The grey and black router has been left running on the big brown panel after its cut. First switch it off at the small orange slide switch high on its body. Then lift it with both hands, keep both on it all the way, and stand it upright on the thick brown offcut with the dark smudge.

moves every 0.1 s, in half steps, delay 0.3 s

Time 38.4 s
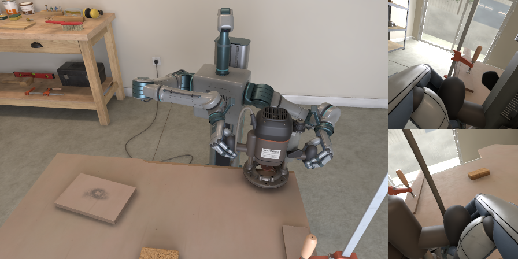C537 R533671446567561458443505418017t513524621i519558622m500556624r487550620l472550606e438648530 L595670433424554463459505591022t511481621i519442622m503447622r487446619l473443607e643698539

R392472494498504498500m504484493e447518545 L404472485496506498500
R390470496498504500500e451512549 L402472487496504500500
R392468500498506500500m496486493e455510549 L404472487498504500500
R394468498498506500500e461510547 L406474487498506500500
R394470496498504500500e465512545 L406474485
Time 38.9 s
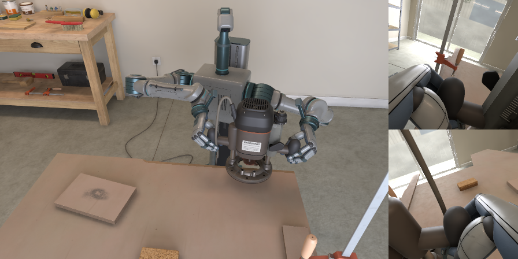C537 R511665443565561455440506420016t513523621i521556621m509554624r487550620l472550606e426652539 L573664428423554466463505593022t510481621i519442622m503446622r487446619l473443607e644684527

R392470496496504500500e469510544 L404474485498504500500
R394468498496506500500 L406470485498506500500
R396466499498506502500 L408470487498506500500
R396466500498506502500 L408470485498504500500
R396468498496506500500 L406470485498504500500
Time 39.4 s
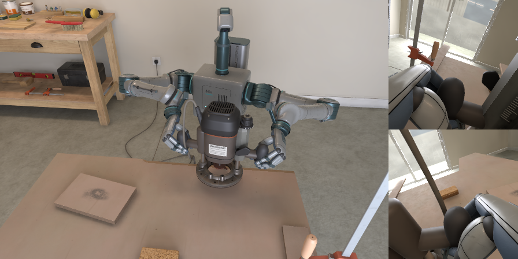C537 R484665440563561452436506424016t512523621i521556621m508553624r487550620l472550606e417656550 L545664421422554469466505594022t510481621i519442621m503446622r487446619l473443607e638665511

R394468498496506500500 L406470485496506500500
R396466497496506502500 L406468485496506500500
R398464497496506502500 L408466487498504500500
R396464498498506502500 L408466487498504502500
R396466500498506502500 L406466485498506502500
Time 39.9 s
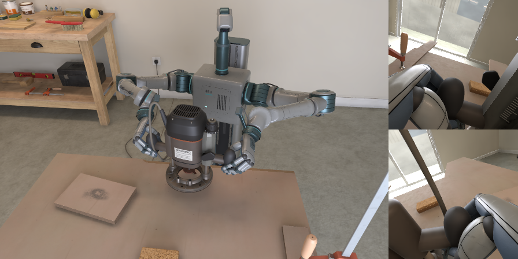C537 R457665436560561449432506427016t511523621i521556621m508553624r487550620l472550606e413659558 L517665415420554473471505596022t510481621i519442621m503446622r487446619l473443607e621647496

R398464499496506502500 L408466485498506500500
R398464499496508502500e500506496 L408464485
R398462499496508502500e502508492 L408464487496504502500
R398464499496506502500e504500490 L408462485496506502500
R400462499496506502500e508494484 L410464485498506502500
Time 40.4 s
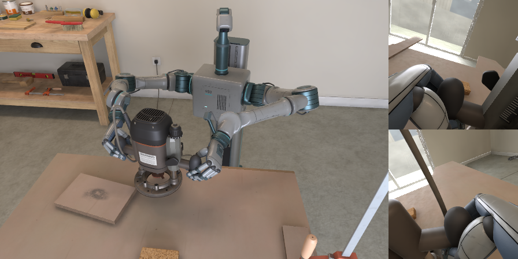C537 R431665432557561446428506431016t511524621i521556621m508553624r487550620l472550606e412661559 L490665408420555477475505597022t510481621i519443621m503446622r487446619l473443607e596639486

R402464499496508502500e512492478 L412464485498504502500
R406466499496508502500e514490472 L414466487498504502500
R416468501496506502500e516488468 L424468489498504502500
R428470503496506502500e518488468 L436470491498504502500
R436474505e521492466 L444472493498504502500
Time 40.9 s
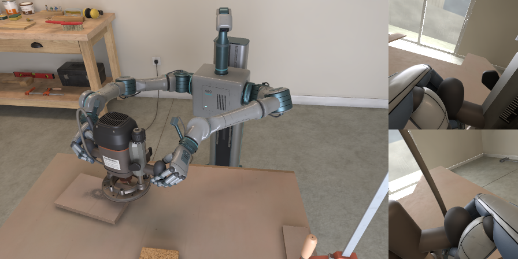C537 R404665429554561443424506435016t511524621i521555621m508553624r487551620l472550606e414662554 L462665402419554480479505598022t509480621i519443621m503446622r487446619l473443607e569641482

R442476505498504504500e525484460 L450470493
R452480507500506502500 L462472497498502502500
R466474506 L474470498
R486472510 L496466502
hold
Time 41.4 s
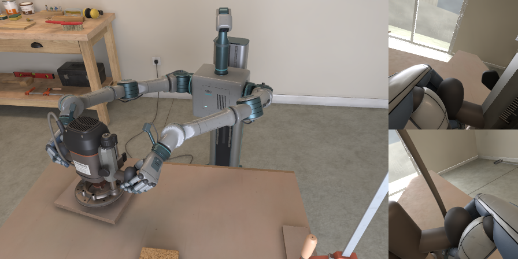C537 R385667426552561440422506438015t510524621i521555621m508553624r487551620l472550606e419661545 L442668398418554482482505598021t509480621i519443621m503446622r487446619l473443607e545651485

hold
L518462508
hold
hold
hold
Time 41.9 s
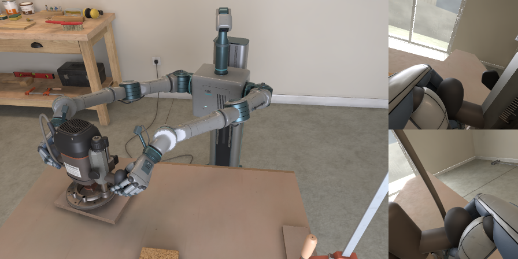C537 R381667425552561439421506439015t510524621i521555621m508553624r487551620l472550606e422660542 L438668397418554483483505598021t509480621i519443621m503446622r487446619l473443607e540654487

hold
hold
hold
R506486514498500502500 L516476508498502502500
R506498514 L516488508496502502500
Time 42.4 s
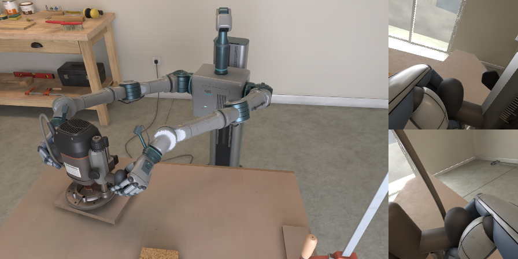C537 R381667425551561439421506439015t510524621i521555621m508553624r487551620l472550606e422660542 L438668397418554483483505598021t509480621i519443621m503446622r487446619l473443607e540654487

R504504512496502504500 L516494506496500502500
R504500512 L516490506494500504500
R506496514496500504500 L516488508
R504496512496500504500 L516488508496500502500
R502500510496502504500 L514494504496498502500
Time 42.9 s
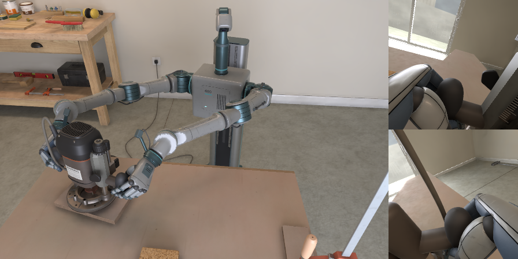C537 R381672425551560438421503439015t511524621i521555621m508553624r487551620l472550606e419664545 L438673397417553482483507598021t510480621i519442621m503446622r487446619l473443607e542654485

R500502508496502504500 L512498502496498500500t507467488
R500504508 L510498502
L510498500498498500500
hold
Lt504467488i501518494
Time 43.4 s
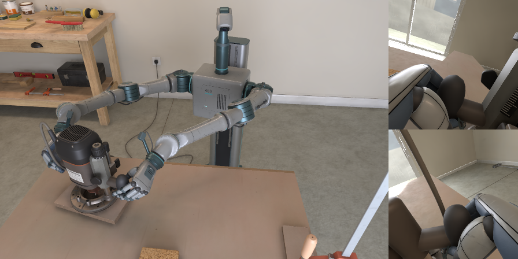C537 R381673426551558437422501438015t514525620i521556621m508552623r487549620l472550606e418666547 L438674398416551482484509598021t513479621i519440622m503446622r487446619l473443607e544654485

hold
hold
hold
R500486506500500500500 L506488504500500500500
hold
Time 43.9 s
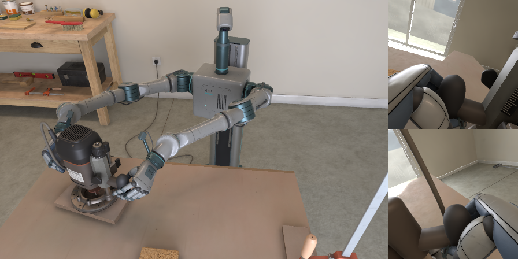C537 R382673426551559437422501438014t514525620i521556621m508552623r487549620l472550606e418666547 L439674398416551482484509598021t513479621i522440622m503446622r487446619l473443607e544654485

L506488502
R500486506
Lt503467488
R502482508500500500500 L506484506500500500500
hold
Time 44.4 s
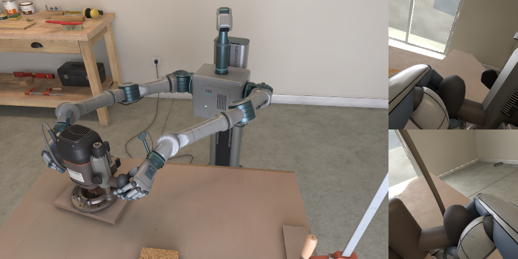C537 R382673426552558438422503437015t513524620i521556621m508552623r487549620l472550606e418666546 L439674398416551483485508599021t513479621i522441622m503446621r487446619l473443607e544653485

hold
hold
R504494506t505534487i498481492m497489494r501497498l500501500 L504494504t502480495i499510497m501505498l500501500
Rt504519496i500498499m497502499r499510502l496513502 Lt500496500i500502500m500501500l500500501
Rt502495502i499522502m498525501r498533503l497530501 Lt500502500i500498500m500498500r500498500l500498500
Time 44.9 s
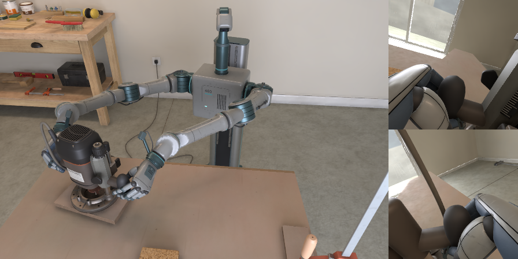C537 R382673426553558438423504437015t513524620i521556621m508552623r487549620l472550606e418665546 L439674398416552484485506599021t512479621i522441622m503446621r487446619l473443607e544653484

Rt501480502i499533501m499536500r499537501l500535497 Lt500503499i500497500m500496500r500496500l500496500
Rt503477501i500531500m499530499r501529498l502523497 Lt501505499i500493500m499486501r500488500l499491500
Rt503479499i499517499m499516498r502513497l503513496 Lt503515499i500483500m500472500r500472500l498476499
R500506500t501493499i498505499r501506498l502507498 Lt505523500i500469498m500468501r500472501l498473497
Rt500500499i499500500 Lt504518500i500476499m501478500r500481501l500480497
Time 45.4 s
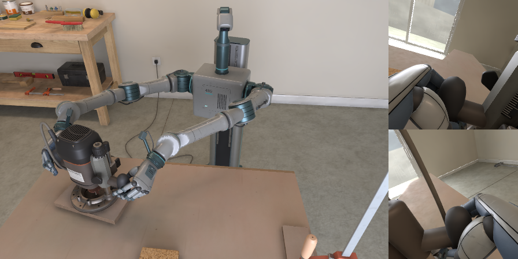C537 R382671427552558437422502437062t515509623i523587623m504586624r486586621l470585606e418665546 L439673398416551483485507599032t511485621i521435623m503440622r487440619l472439608e544654485

Rt499503500m500501500 Lt501503501i500488499m501489500r500487499l502490497
Lt500495501m501496500r500492499l501492497
R496500504500502502500 L506498502498498500500t499494501
R486500514498504506500 L522496502494496500500t500497500
R476492526498504504500 L540486501
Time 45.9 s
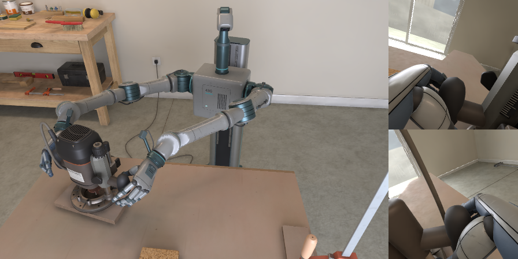C537 R382672427552558438422503437073t515503622i521591622m504591623r487592619l472592603e418665546 L439673398416551483485508599080t515502622i522407622m504408623r487408620l472410604e544653485

R472478534 L550478507
R473466536 L552470511
R475462538 L552468515
R479462544 L552468521e566470499
R487460552 L556466527
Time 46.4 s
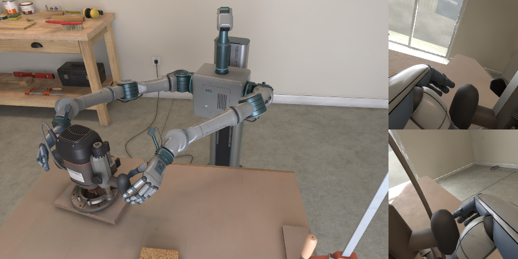C537 R376668434549559436421500439073t515503622i521591622m504591623r487592619l472592603e415665552 L449669400416550480483510598077t515498622i522407622m504407623r487406620l472406603e557644483

R495456554 L556464531
R497460548 L548466529
R499474536 L534476522
R500490516 L516490510
R500498504
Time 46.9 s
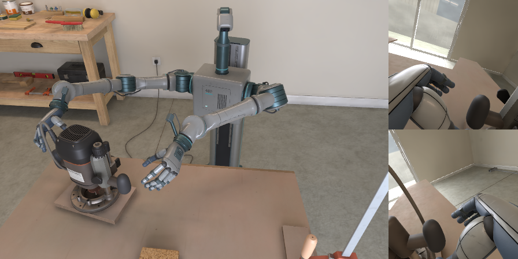C537 R373657447549559436421500439073t515503622i521591622m504591623r487592619l472592603e411662562 L464659407416550480483510598077t515499622i522407622m504407623r487406620l472406603e575636484

L500502498
hold
hold
hold
hold
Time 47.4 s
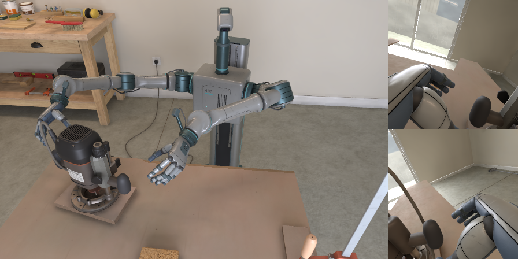C537 R373656449549559436421500439073t515503622i521591622m504591623r487592619l472592603e410662564 L466658408416551480483510598077t515499622i522407622m504407623r487406620l472406603e577635485

hold
hold
hold
hold
hold
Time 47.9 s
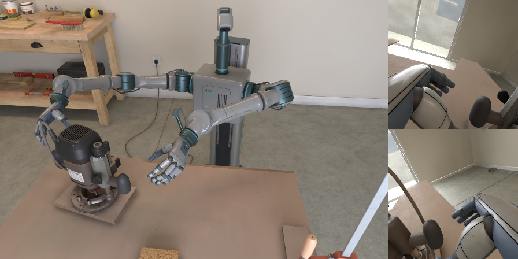C537 R373656449550559436421500439073t515503622i521591622m504591623r487592619l472592603e410662564 L466658408416551480483510598077t515499622i522407622m504407623r487406620l472406603e577635485

hold
hold
hold
hold
hold
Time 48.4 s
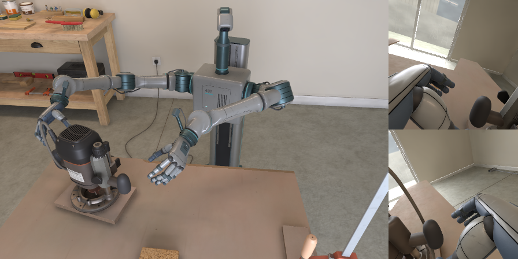C537 R373656449550559436421500439073t515503622i521591622m504591623r487592619l472592603e410662564 L466658408416551480483510598077t515499622i522407622m504407623r487406620l472406603e577635485

done
